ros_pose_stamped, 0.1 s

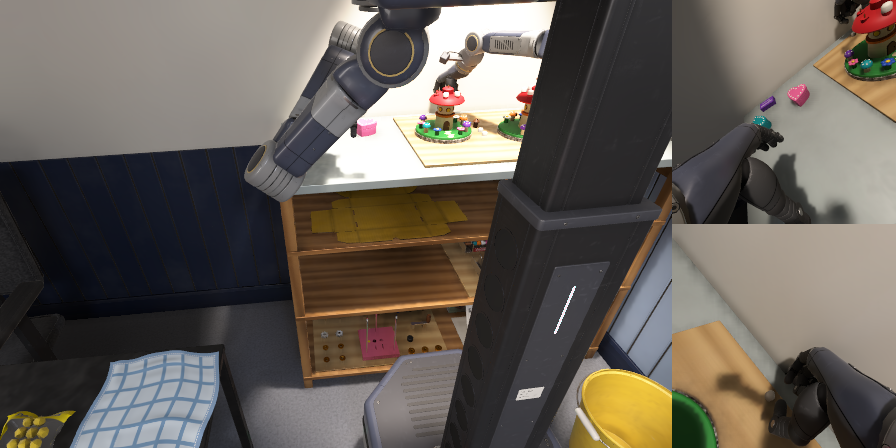R 731 -138 910, -1 -1 -100, 96 29 -1, 13, tips 18 27 107, 18 66 108, 6 44 74, -10 40 66, -21 39 60. L 407 234 975, 0 0 -100, -100 0 0, 96, tips 15 12 123, 21 -106 124, 4 -106 125, -13 -107 122, -28 -104 102. Base. Camera -532 367 1303, 83 -8 -55, -11 -99 -3
right_pose: {position: {x: 0.7308, y: -0.1382, z: 0.9103}, orientation: {x: -0.597, y: -0.802, z: 0.005, w: 0.002}}
right_gripper: {position: 0.0128}
right_thumb: {thumb_x: 0.0177, thumb_y: 0.0272, thumb_z: 0.1067}
right_index: {index_x: 0.0175, index_y: 0.0665, index_z: 0.1077}
right_middle: {middle_x: 0.0061, middle_y: 0.0436, middle_z: 0.0745}
right_ring: {ring_x: -0.0095, ring_y: 0.0398, ring_z: 0.0662}
right_little: {little_x: -0.0213, little_y: 0.0389, little_z: 0.0596}
left_pose: {position: {x: 0.4072, y: 0.2340, z: 0.9747}, orientation: {x: 0.707, y: -0.707, z: -0.001, w: 0.001}}
left_gripper: {position: 0.0960}
left_thumb: {thumb_x: 0.0150, thumb_y: 0.0120, thumb_z: 0.1231}
left_index: {index_x: 0.0211, index_y: -0.1057, index_z: 0.1242}
left_middle: {middle_x: 0.0040, middle_y: -0.1062, middle_z: 0.1253}
left_ring: {ring_x: -0.0126, ring_y: -0.1069, ring_z: 0.1215}
left_little: {little_x: -0.0282, little_y: -0.1044, little_z: 0.1022}
base: {forward: 0.0000, left: 0.0000, turn_left: 0.000}

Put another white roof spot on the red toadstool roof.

right_pose: {position: {x: 0.7332, y: -0.1390, z: 0.8959}, orientation: {x: -0.604, y: -0.797, z: 0.002, w: -0.002}}
right_gripper: {position: 0.0129}
right_thumb: {thumb_x: 0.0178, thumb_y: 0.0265, thumb_z: 0.1073}
right_index: {index_x: 0.0177, index_y: 0.0670, index_z: 0.1077}
right_middle: {middle_x: 0.0061, middle_y: 0.0436, middle_z: 0.0746}
right_ring: {ring_x: -0.0095, ring_y: 0.0398, ring_z: 0.0664}
right_little: {little_x: -0.0207, little_y: 0.0388, little_z: 0.0592}
left_pose: {position: {x: 0.4068, y: 0.2338, z: 0.9748}, orientation: {x: 0.707, y: -0.707, z: 0.000, w: 0.001}}
